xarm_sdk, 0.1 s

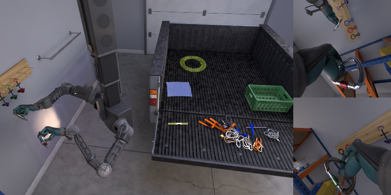R 656 -272 539, 87 44 -23, 49 -82 29, 0, tips 17 34 106, 19 53 108, 7 45 63, -10 43 56. L 586 47 523, 97 23 1, -22 93 -28, 0, tips 18 -36 106, 19 -55 107, 6 -44 63, -10 -43 55. Base. Camera 507 1096 1517, -48 -60 -64, -77 63 -1
right.set_servo_cartesian([655.9, -271.9, 539.0, 128.4, -68.0, 80.2])
right.set_gripper_position(0)
right.move_thumb(16.9, 34.3, 106.3)
right.move_index(19.0, 53.0, 107.9)
right.move_middle(6.6, 45.3, 62.6)
right.move_ring(-10.3, 42.9, 55.5)
left.set_servo_cartesian([586.3, 46.5, 523.3, -87.3, 73.5, -73.8])
left.set_gripper_position(0)
left.move_thumb(18.3, -35.7, 105.8)
left.move_index(18.8, -54.7, 107.4)
left.move_middle(6.4, -44.5, 63.1)
left.move_ring(-10.0, -43.0, 55.3)
base.move(0.0, 0.0, 0.0)

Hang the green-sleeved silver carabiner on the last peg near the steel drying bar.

right.set_servo_cartesian([655.9, -272.6, 539.3, 128.7, -68.0, 79.9])
right.move_thumb(19.5, 47.4, 99.2)
right.move_index(22.9, 36.1, 94.9)
right.move_middle(6.6, 45.4, 62.7)
right.move_ring(-10.2, 42.1, 56.0)
left.set_servo_cartesian([585.8, 45.6, 523.2, -87.5, 73.5, -74.1])
left.set_gripper_position(4)
left.move_thumb(19.9, -50.7, 98.2)
left.move_index(22.7, -38.8, 95.5)
left.move_middle(6.4, -44.1, 63.2)
left.move_ring(-9.9, -42.6, 55.6)
base.move(23.3, -26.0, -7.3)
